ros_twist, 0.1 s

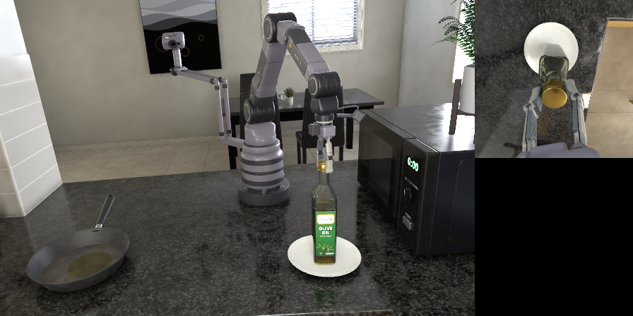R 224 422 1190, 1 1 -100, 48 88 2, 31. Camera 964 893 1522, -65 -69 -33, -71 70 -8

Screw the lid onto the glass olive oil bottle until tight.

twist: {linear: {x: 0.004, y: -0.001, z: -0.008}, angular: {x: -0.01, y: 0.03, z: -0.47}}
gripper: {position: 0.000}
